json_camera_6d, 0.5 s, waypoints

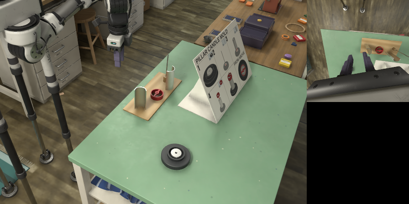R -124 -151 1115, -4 73 68, 21 -66 73, 30. Camera 935, 3 -73 -68
{"arm": {"position": [-0.124, -0.151, 1.115], "rotation": [-0.977, -0.172, 0.126, 0.209, -0.656, 0.725], "gripper": 0.030}}

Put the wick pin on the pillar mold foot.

{"arm": {"position": [-0.005, -0.221, 1.251], "rotation": [-0.999, -0.020, -0.029, -0.008, -0.680, 0.733], "gripper": 0.030}}
